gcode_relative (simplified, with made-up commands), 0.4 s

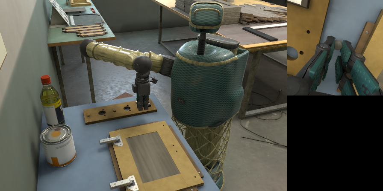R 507 -22 83, 0 -1 -100, 46 89 -1, 13. Base. Camera 1223 708 778, -60 -60 -53, -71 71 0

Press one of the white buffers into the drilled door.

G91 G1 X32.3 Y88.2 Z-0.8 A0.0 B0.0 C0.0 S0.3
